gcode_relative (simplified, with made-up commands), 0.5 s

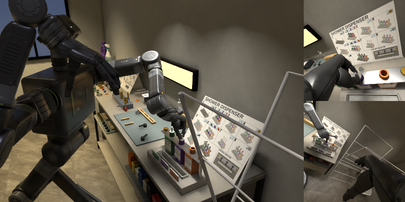R 322 -344 548, 0 0 -100, 89 45 0, 96, tips 15 -12 123, 21 106 124, 4 106 125, -13 107 122, -28 104 102. L 517 96 181, 18 -4 -98, -50 -87 -6, 1, tips 15 -35 124, 16 -56 126, 7 -46 63, -10 -43 56, -22 -42 51. Base. Camera 596 -845 736, -21 90 -37, 98 22 -2

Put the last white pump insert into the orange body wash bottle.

T2 G91 G1 X0.0 Y0.0 Z0.0 A0.0 B0.0 C0.0 S10.2
T2 M100 (thumb) -0.2 5.2 0.1
T2 M100 (index) -1.0 -7.1 0.0
T2 M100 (middle) 0.1 1.4 6.7
T2 M100 (ring) 0.2 2.4 5.8
T2 M100 (little) 0.6 2.9 5.3
